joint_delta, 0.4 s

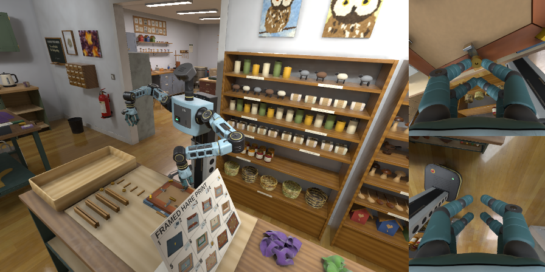R joints 47 105 -38 131 -76 90 -81, 322 -372 213, 0 0 -100, 38 -92 0, 12, tips 18 -14 131, 19 14 131, -19 14 131, -19 -14 131. L joints 51 79 -66 119 -98 92 -64, 344 344 62, -20 5 -98, -23 -97 0, 13, tips 19 14 130, 19 -15 130, -19 -4 127, -19 6 127. Torso joints 724. Base. Camera 898 1031 787, -63 -65 -42, -73 69 4

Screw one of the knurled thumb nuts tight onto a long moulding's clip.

R501498502499501503501499i500500500m500500500r500500500 L544498453506482504397487t500480490i500530483m500520487r500479487 T499 B500500500
